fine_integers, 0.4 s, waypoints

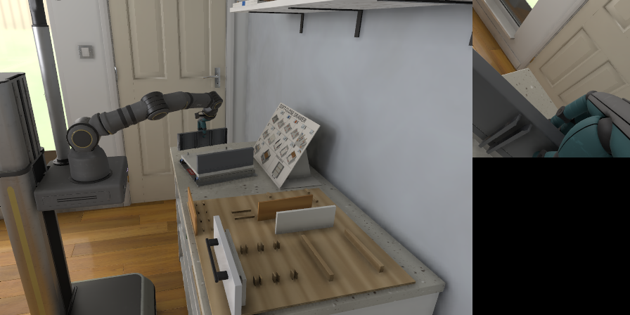R 521 310 126, -1 -1 -100, -22 97 -1, 11, tips 11 27 104, 19 50 105, 3 52 105. Base. Camera 303 -1212 627, 23 90 -37, 97 -24 2
52146,30963,12633,3528,-31138,140,1090,1141,2711,10415,1890,4971,10538,301,5151,10544,0,0,0

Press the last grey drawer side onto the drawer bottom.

53989,29372,11900,2464,-31322,232,0,1337,4484,9746,1695,3832,10149,370,4486,10267,5,9,0
